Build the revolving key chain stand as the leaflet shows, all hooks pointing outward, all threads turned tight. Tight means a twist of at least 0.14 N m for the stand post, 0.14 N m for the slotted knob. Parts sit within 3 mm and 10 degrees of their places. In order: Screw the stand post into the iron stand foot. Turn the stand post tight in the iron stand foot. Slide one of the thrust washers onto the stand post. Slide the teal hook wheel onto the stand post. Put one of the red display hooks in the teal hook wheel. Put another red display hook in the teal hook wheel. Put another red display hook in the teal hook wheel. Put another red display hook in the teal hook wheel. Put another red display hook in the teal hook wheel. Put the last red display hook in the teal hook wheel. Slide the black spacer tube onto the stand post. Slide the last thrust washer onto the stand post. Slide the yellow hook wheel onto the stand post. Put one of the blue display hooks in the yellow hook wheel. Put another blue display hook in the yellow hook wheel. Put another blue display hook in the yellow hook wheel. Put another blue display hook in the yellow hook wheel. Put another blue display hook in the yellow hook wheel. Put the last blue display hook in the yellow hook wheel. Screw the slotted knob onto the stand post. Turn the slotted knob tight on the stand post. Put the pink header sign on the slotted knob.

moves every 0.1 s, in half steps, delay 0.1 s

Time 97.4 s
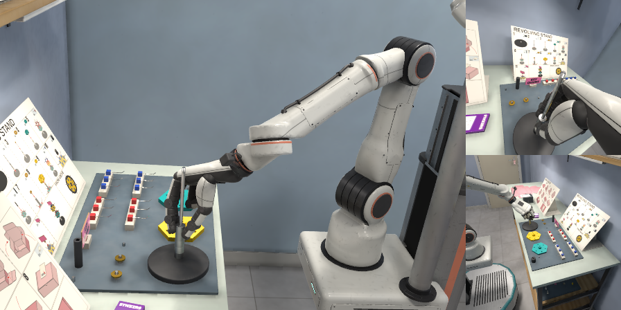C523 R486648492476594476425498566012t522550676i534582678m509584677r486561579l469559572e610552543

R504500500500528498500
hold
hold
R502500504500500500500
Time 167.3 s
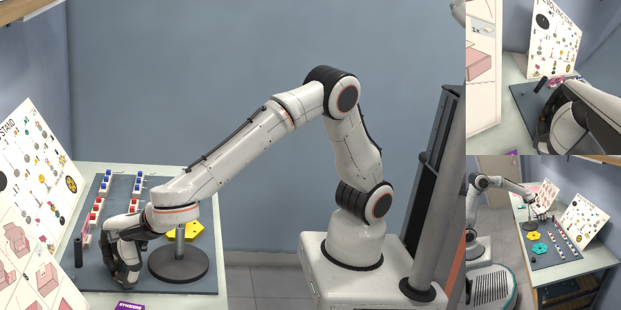C523 R453672477490599499437494577008t524545655i525586657m509561605r485557594l470556584e561566508

Rt501500500i500499500
Rt500501499i500498498m500500499r500500499
Rt501503498i501496497m500500496r500500496l500500496
Rm500499495l501500496
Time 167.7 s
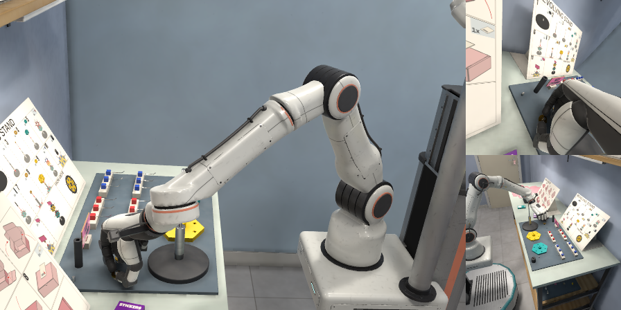C523 R453672477490599499437494577006t524545655i525584657m509561605r485557594l470556584e561566508

Rt500503499i500496499m500500495r500500496
Rm500500495r500500496l501501496
Rm500500495r500501496
Rm500500496r500501496l501501497
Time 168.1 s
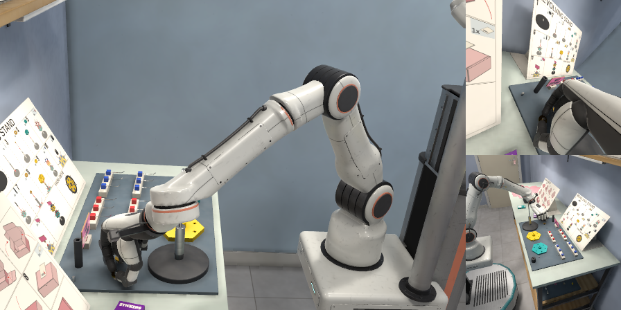C523 R453672477489599499437494577004t525546654i526583656m509561599r486557589l470556580e561566508

R502496500m500500496r500501496l500501497
R502490500
R502482502m500501497r500501497l500501498
R502478502
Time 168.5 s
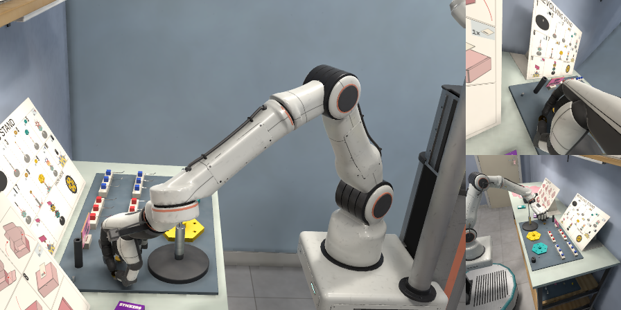C523 R453671477490599499437494577004t524547654i525583657m509561593r486558584l469558575e562566508

R502470502500502500500m500502498r500502498l500501499
R502458500500508500500
R504436502500512500500
R506412502500518500500
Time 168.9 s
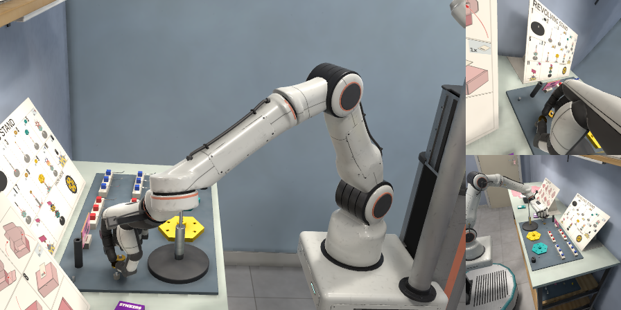C523 R453664476489599500440494580005t524546654i525583657m509563591r486560582l469559574e563565509

R508398504500520500500
R512394507500522500500
R515394509500524498500
R521392509500526498500
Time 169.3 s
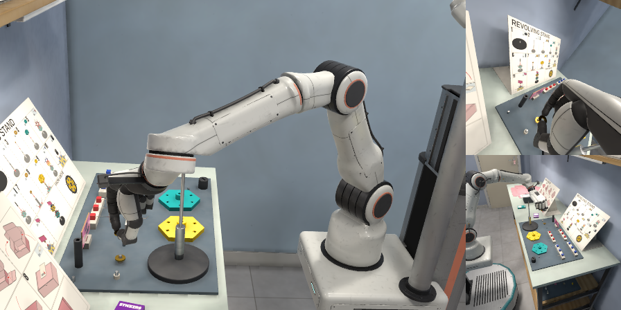C523 R455642477489599501453494588005t524546654i525583657m509564591r486560582l469559574e565564510

R531400514500524498500
R541402519502526500500
R551410523502526500500
R565422526500526498500
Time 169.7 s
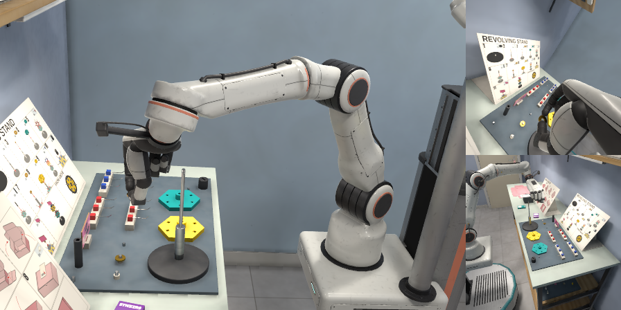C523 R461623480489599503468494595005t524546654i525583657m509564591r486560582l469559574e567563510

R578438535500524498500
R588452540502524498500
R592466542502524496500
R586480537502522496500
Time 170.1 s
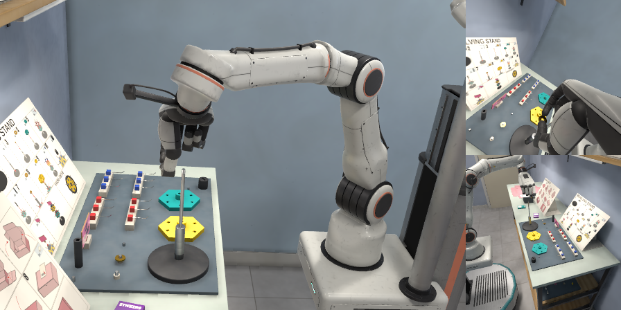C523 R479608487489599504488494599005t524546654i525583657m509564591r486560582l469559574e575558515

R566492530502520496500
R543506521502516496500
R519514513502510496500
hold
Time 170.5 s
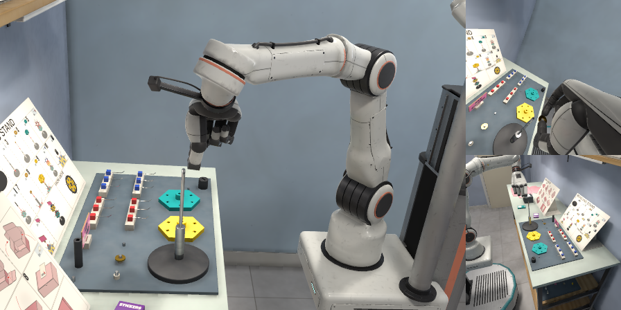C523 R491607492490599506500494600005t524546654i525583657m509564591r486560582l469559574e582555521

hold
hold
hold
hold
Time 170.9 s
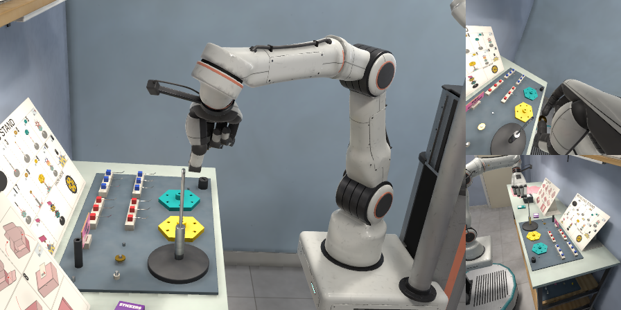C523 R492608493492599507501494600005t524546654i525583657m509564591r486560582l469559574e582555521

R500500502
hold
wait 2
R492500503
R482502503
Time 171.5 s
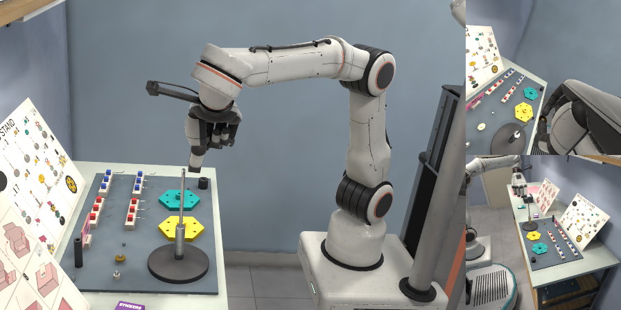C523 R491608493492599507501493600005t524546654i525583657m509564591r486560582l469559574e582555521

R474506502
R476508503
R486512503
R496514502
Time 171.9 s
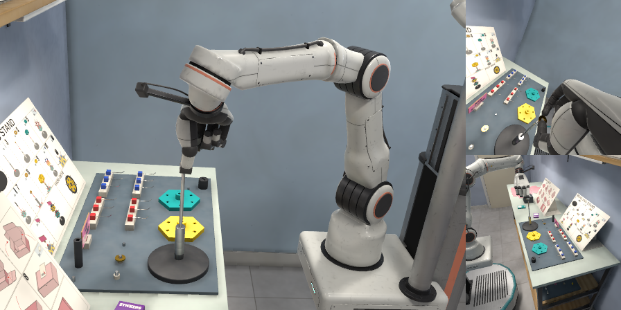C523 R487610493492599507501493600005t524546654i525583657m509564591r486560582l469559574e578556519

R502512502
R502510502
hold
hold
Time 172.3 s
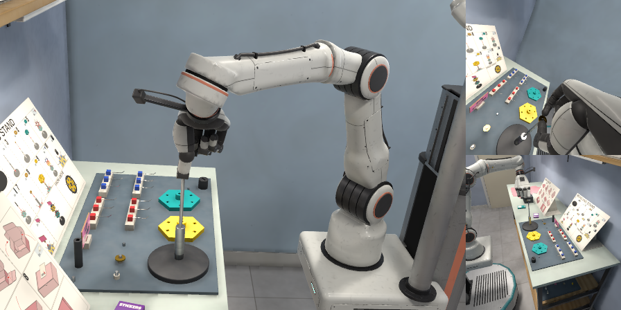C523 R486613493492599507501493600005t524546654i525583657m509564591r486560582l469559574e578557518

hold
hold
R502510502500500506500
R504522502499498512500
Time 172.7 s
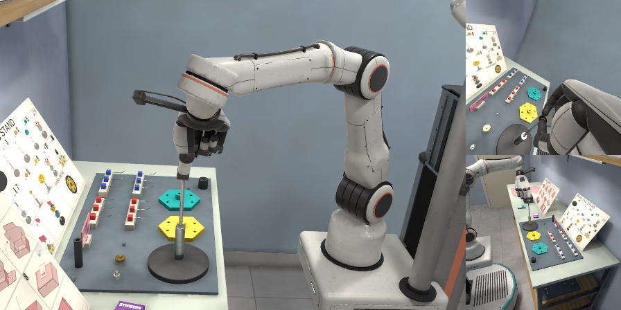C523 R486613493491599507501493600005t524546654i525583657m509564591r486560582l469559574e578557519

R506540502499498520500
R506554502500498526500
R506560502500498528500
R506558502500498526500
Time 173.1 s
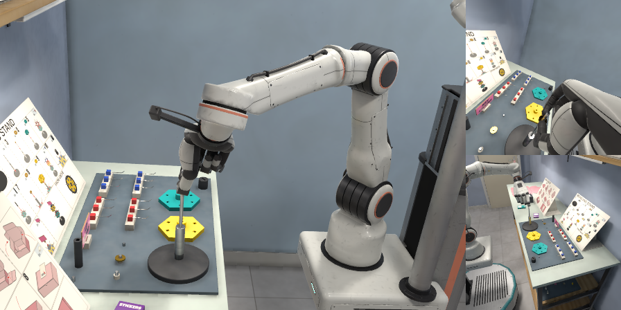C523 R485623493476597507501493600006t524546654i525583657m509564591r486560582l469559574e583555522

R504558502499500516500
R502558502
R502558502
R502556502500500500500
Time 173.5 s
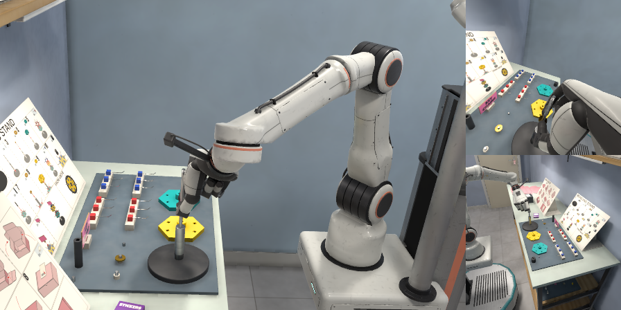C523 R485636493466594507501494600006t524546654i525583657m509564591r486560582l469559574e586554523

R502544502
R502532502
R502522502
R502516502
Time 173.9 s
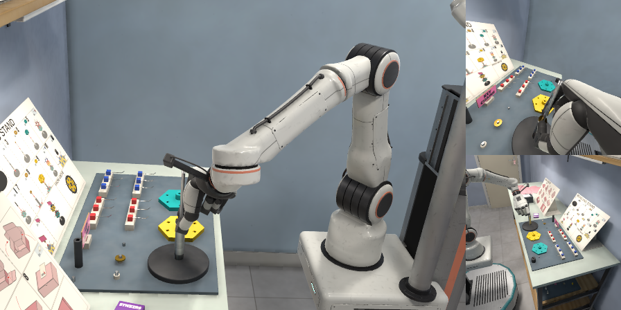C523 R485646493466594507501493600006t524546654i525583657m509564591r486560582l469559574e584555521

R500508502
hold
hold
R502498502i500497499
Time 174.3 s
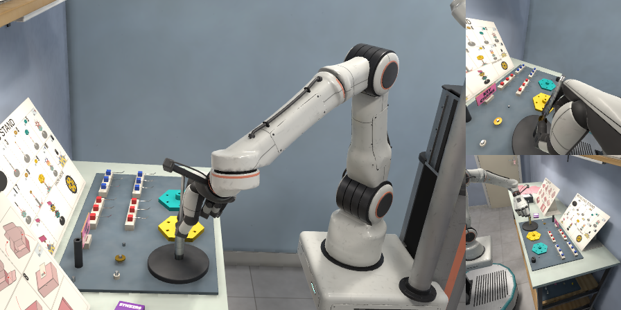C523 R485647493466594507501493600006t524546654i525583657m509564591r486560582l469559574e584555521

Rt500501500i500499500
Rt500499500i500501500
Rt500498500i500502500
Rt500497500i500503500
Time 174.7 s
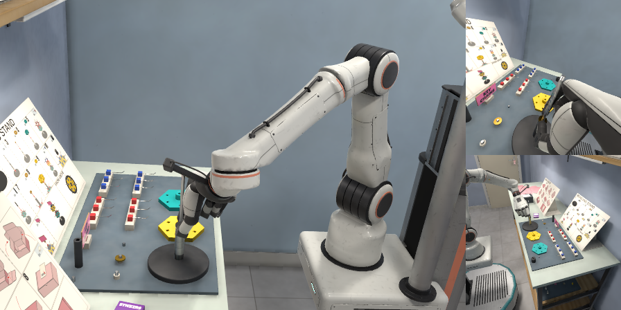C523 R486647493466594507501494600006t524546654i525583657m509564591r486560582l469559574e584555521

Rt500495500i499506500m500499504r500499503l500499502
Rt499491501i498511500m500499508l501498505
Rt500494500m500498510r500498509l500499505
Rm500500508l501498507
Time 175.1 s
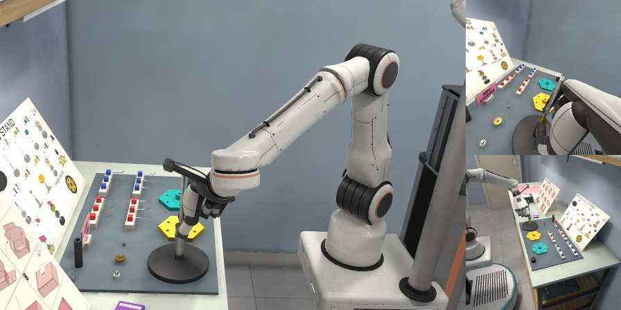C523 R486647493466594507501493600017t524539655i524592657m509562597r486559585l469557577e584555521

Rm500500506r500499506
Rr500500503l501498504
Rm500500502r500500503l501500502
Rm500500501
R504488502l500500501
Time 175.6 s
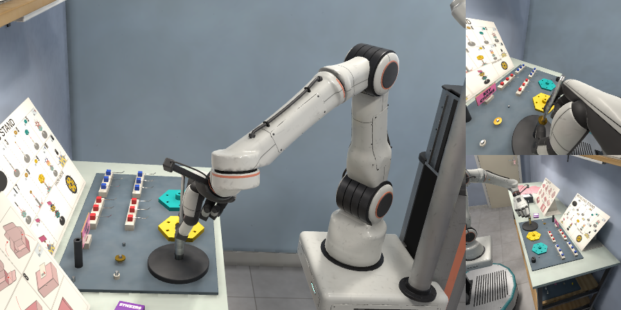C523 R486647493466594507501493600020t524537654i524596657m509562604r486557592l470555584e584555521

R510478503
R528476506
R543482513
R542494537
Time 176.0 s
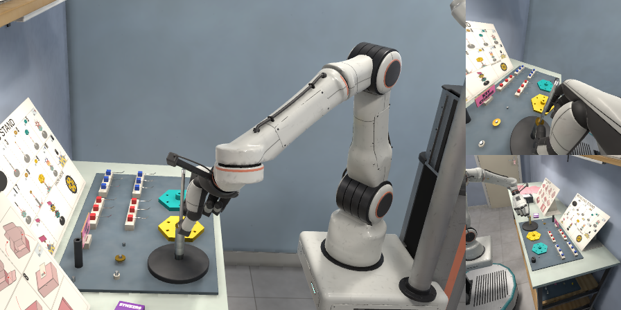C523 R488644493466594506501494600020t524537654i524596657m509562605r486557594l470555585e586554523

R530508564500502500500
R519520585
R512524599500504500500
R506524605498506500500
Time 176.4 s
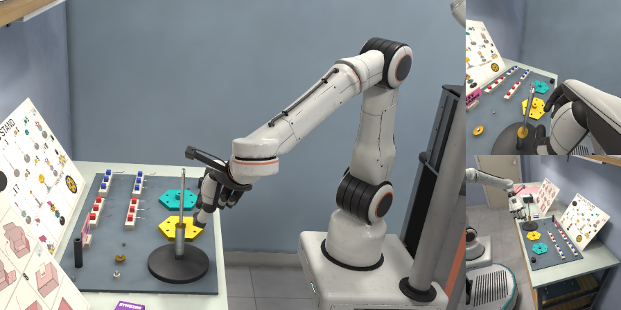C523 R495645505466594506502494600020t524537654i524596657m509562605r486557594l470555585e594552531

R500524604498508500500
R492524602500512500500
R484526603500516500500
R474526599500518500500
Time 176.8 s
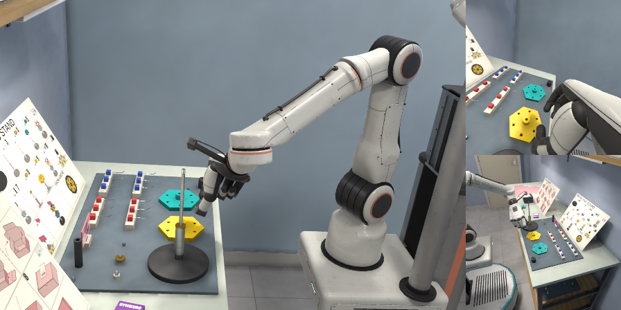C523 R495651527466594506507496600020t524537654i524596657m509562605r486557594l470555585e601552537

R470526598500520500500
R464526598500522502500
R462526596500522502500
R460524590500522502500
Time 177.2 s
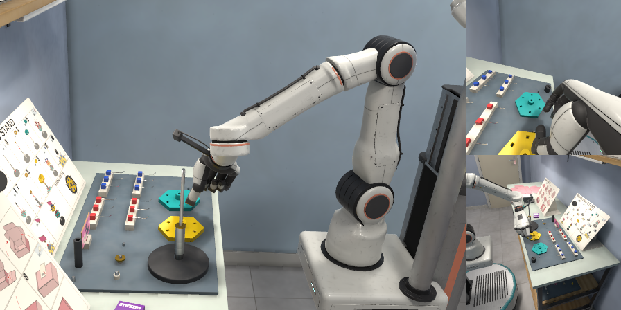C523 R489657548467594508521498598020t524537654i524596657m509562605r486557594l470555585e596552535

R463520580500522502500
R472514556500516502500
R482508537502510502500
R491502515
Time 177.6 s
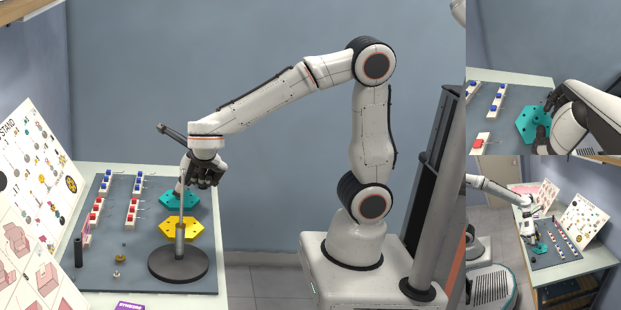C523 R481662565469594511534500594020t524537654i524596657m509562605r486557594l470555585e585553535

R498500504
hold
R502498500500502500500
R500498500
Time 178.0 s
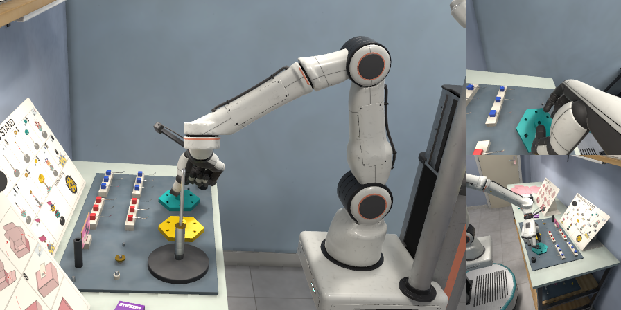C523 R480662567468594513536500593020t524537654i524596657m509562605r486557594l470555585e583553535

hold
hold
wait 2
R502500498
hold
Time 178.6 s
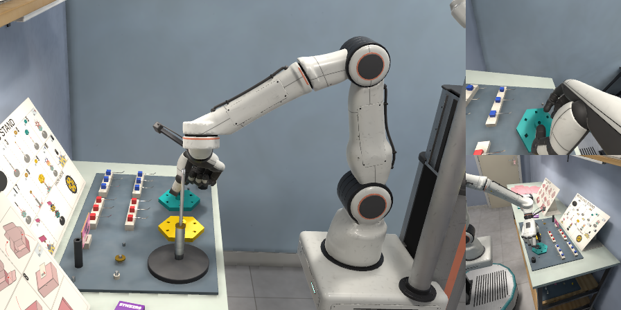C523 R480662567468594513537500593020t524537654i524596657m509562605r486557594l470555585e583553535

hold
hold
R496506504
R492516505500498500500
R492526505
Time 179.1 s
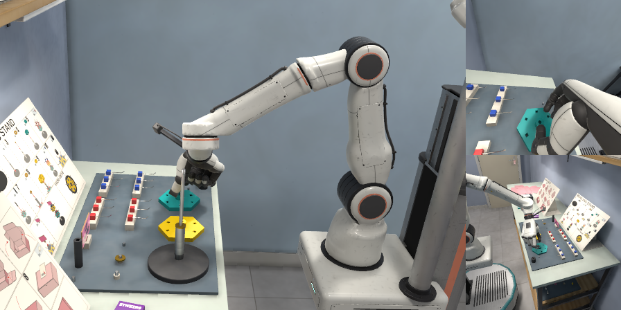C523 R480663567468594513537500593020t524537654i524596657m509562605r486557594l470555585e582554535

R496530504
R500526502
R502518502
R502508500
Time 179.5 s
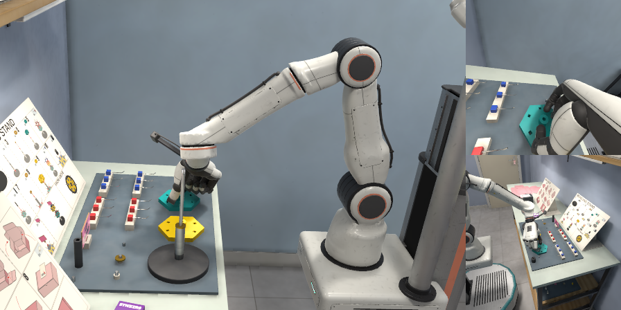C523 R478669567469594513536499593020t524537654i524596657m509562605r486557594l470555585e578555534

hold
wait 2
Rt500505500i501494499
hold
hold
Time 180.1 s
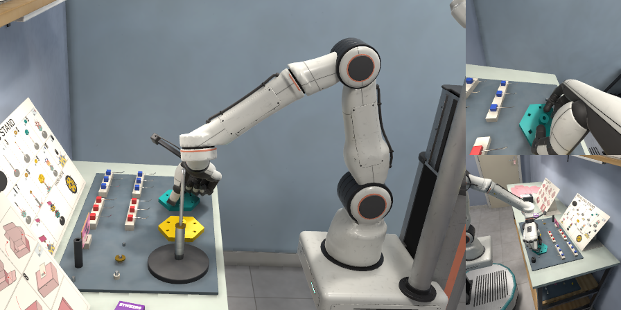C523 R479670567468594513536500593019t524538654i524595657m509562605r486557594l470555585e578555534

Ri500495500
Rt500501500
Rt500501500i500495500
Rt500503500i501495500
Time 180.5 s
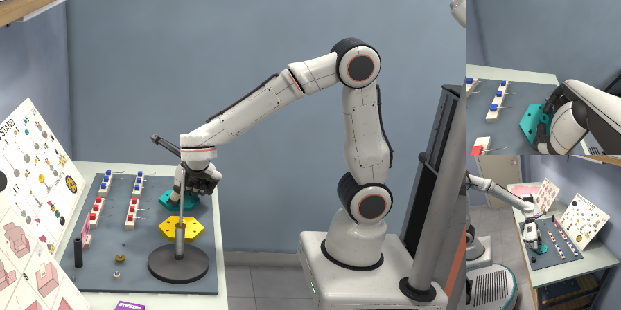C523 R479670567468594513536500593011t524542654i525588657m509562605r486557594l470555585e578555534

Rt500504500i501495500
Rt500504500i500500499
Rt500501500i500498499
Rt501505498i501494497m500500497r500500497l501501497
Rt501508496i502490495m500499495r500500496l501501496
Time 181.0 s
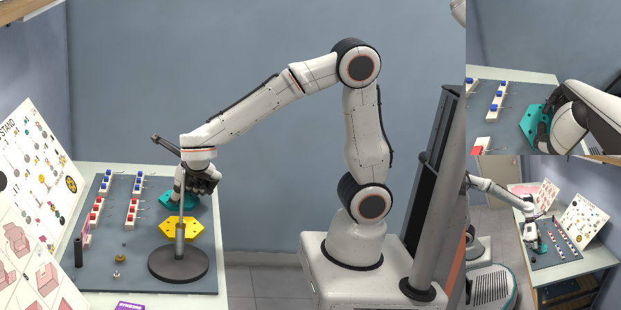C523 R479670567468594513536500593007t524545655i525586657m509562605r486557594l470555585e578555534

R502494502t501509496i502490495r500500496
R502484502t501510496i502489495m500500495r500500496l501501496
R504468494500498502500m500500495r500500496
R509456483500496500500r499500496l501501497
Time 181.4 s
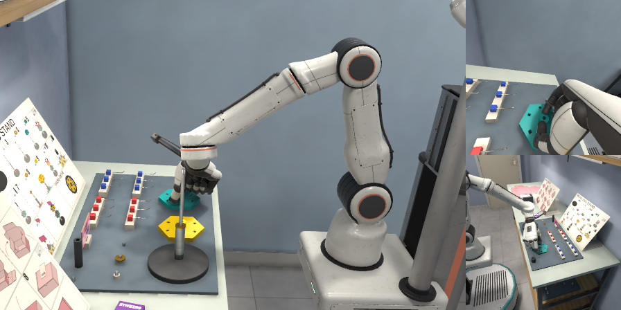C523 R479669568468594513536500593005t525546654i526584656m509561600r486557589l470556580e578555534

R518442467500492500500m500500496r499501496l500501497
R527434450500490500500m500500496r500501496l500501497
R536428438500488500500
R536428432498488500500m500501496r500501496l500501497
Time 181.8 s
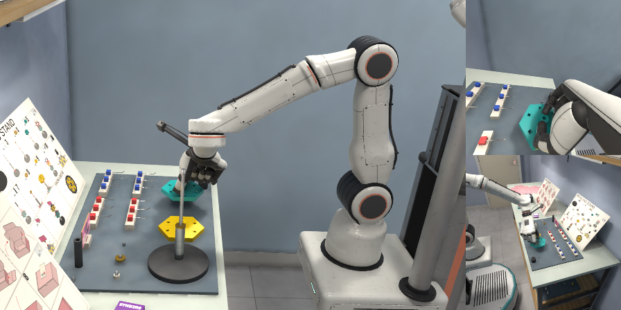C523 R482657561467594511531500595005t525546654i526584656m509562594r486558584l470558576e589552535

R539428428498488498500
R539432428500488498500
R537434428500488500500m500502498r499502498l500501499
R537434428498488500500
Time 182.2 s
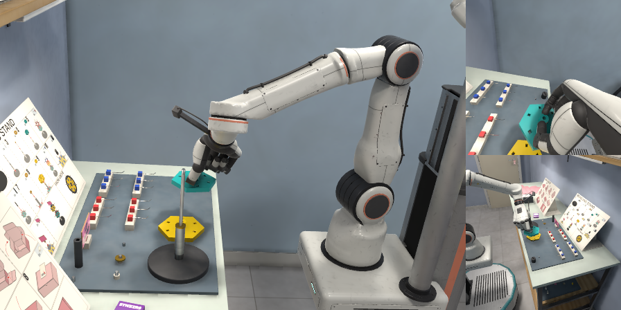C523 R489643547466594509523499597006t525546654i526584656m509562590r486558581l469559573e603552537

R537432428498486498500
R537434428498486498500
R535434426498488498500
R533432424498488498500
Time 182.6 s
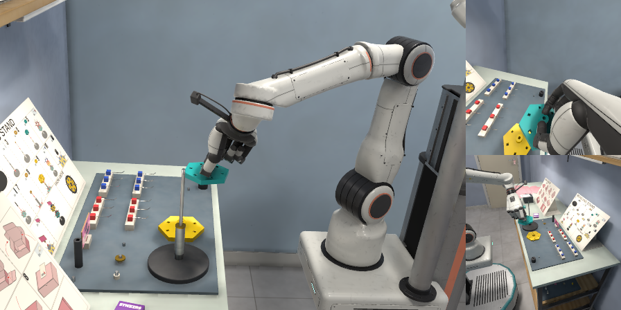C523 R498627529466594505513499599007t525546654i526584656m509564589r486560580l469560573e610552542

R529432424498488498500
R525434423498488500500
R515436423498486500500
R505440426498486498500
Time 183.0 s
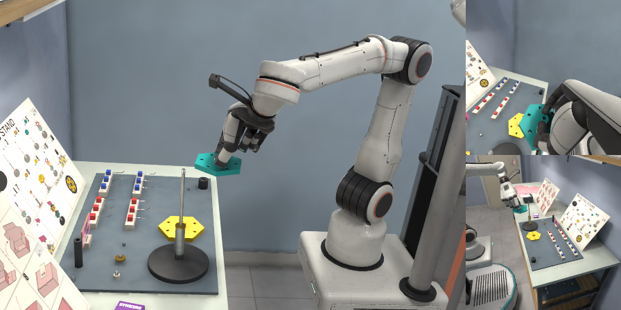C523 R504614515466594502506499600007t525546654i526584656m509564588r486560580l469560573e610552544

R492452433500488498500
R480468441500490500500
R477490454498490500500
R486508475498492500500
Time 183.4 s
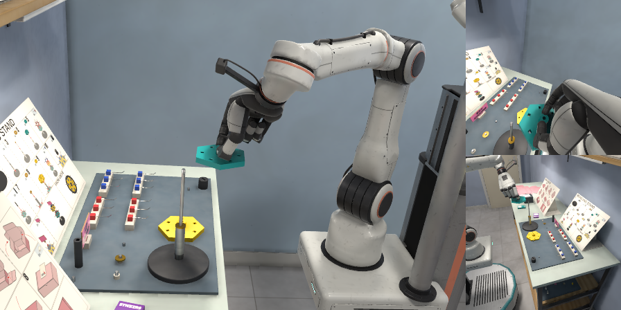C523 R504602498466594500496499600007t525546654i526584656m509564588r486560580l469560573e603552539

R495512492
R498506498
hold
hold
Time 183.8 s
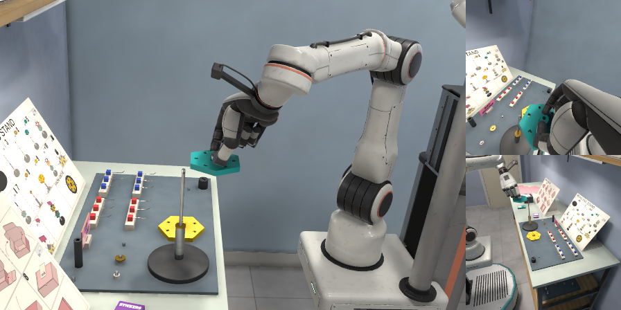C523 R502604494466594498493499600007t525546654i526584656m509564588r486560580l469560573e602552537

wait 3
R500498504
hold
R500500504
hold
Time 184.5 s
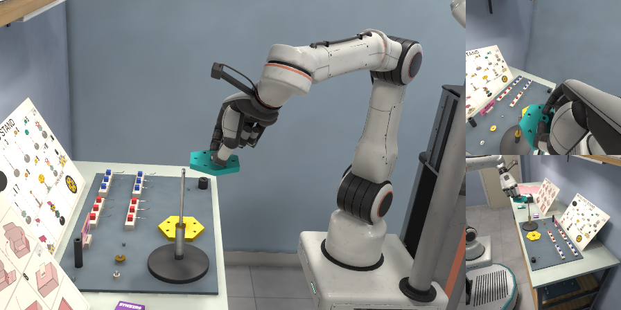C523 R501604494466594498492500600007t525546654i526584656m509564588r486560580l469560573e602552537

R500498502
hold
R490498501
R478500501
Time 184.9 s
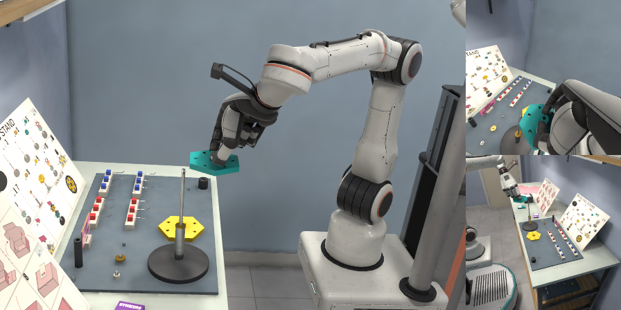C523 R501604494466594498492500600007t525546654i526584656m509564588r486560580l469560573e602552537

R464500498
R454500497
R448500499
R452500499502498502500
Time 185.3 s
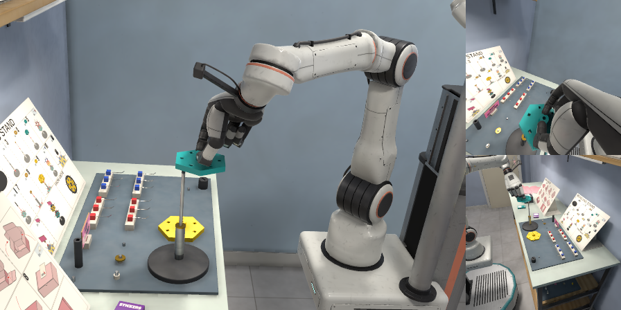C523 R494604493466594498492500600007t525546654i526584656m509564588r486560580l469560573e598552533

R464504498
R478510499500500502500
R490512501
R498512502
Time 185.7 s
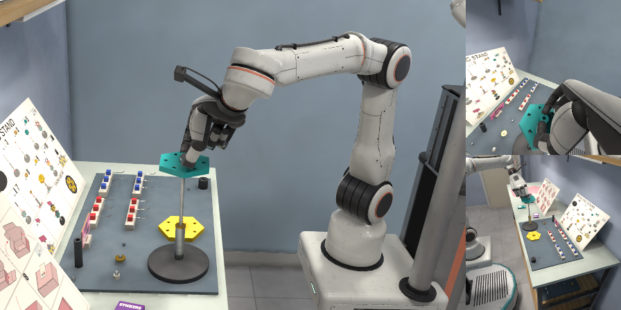C523 R485606493466594499492499600007t525546654i526584656m509564588r486560580l469560573e593552529

R502512502
R502508502
R502504502
hold
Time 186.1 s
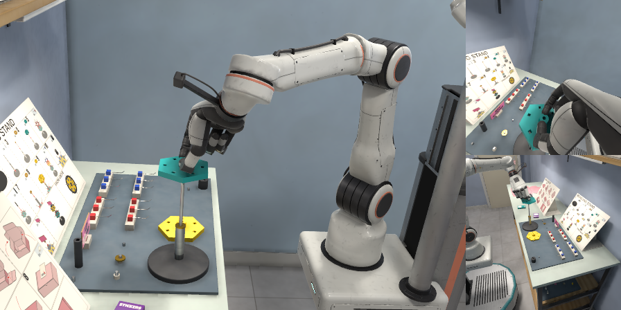C523 R485609493466594498492499600007t525546654i526584656m509564588r486560580l469560573e593552529

hold
hold
R502512502
R502530502
R500548502
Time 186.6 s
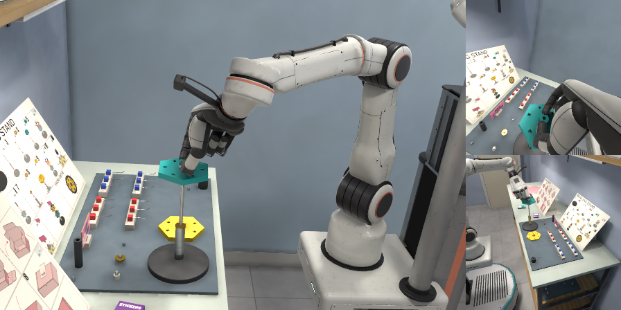C523 R485611493466594498492499600007t525546654i526584656m509564588r486560580l469560573e593552529

R500560502
R502566502
R502568502
R502566502
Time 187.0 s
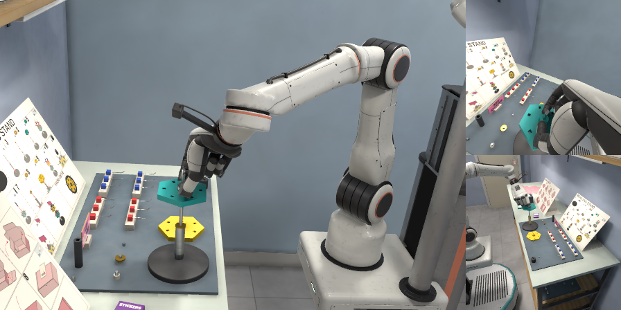C523 R485623493466594499492499600007t525546654i526584656m509564588r486560580l469560573e592552529

R502564502
R502556502
R502544502
R502530502
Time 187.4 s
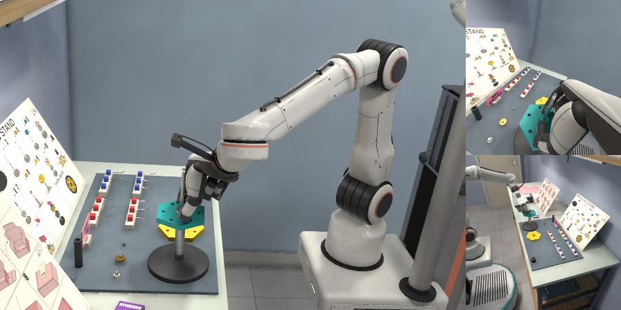C523 R485639493466594499492499600007t525546654i526584656m509564588r486560580l469560573e590553527

R502518502
R502508502
hold
hold
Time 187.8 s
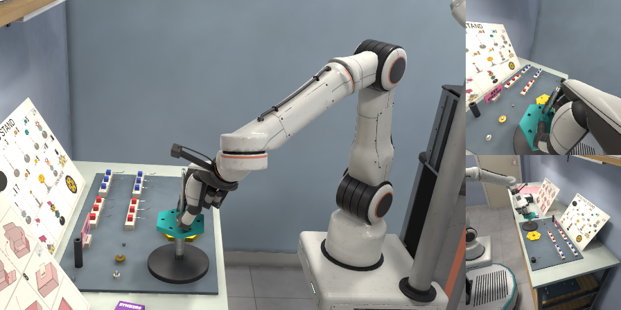C523 R485643493466594498492499600007t525546654i526584656m509564588r486560580l469560573e589553526

R500498502
hold
Rt501505498i501495498
R502498502t501500500i500499500
Rt500499500i500501500
Rt500498500i500502500
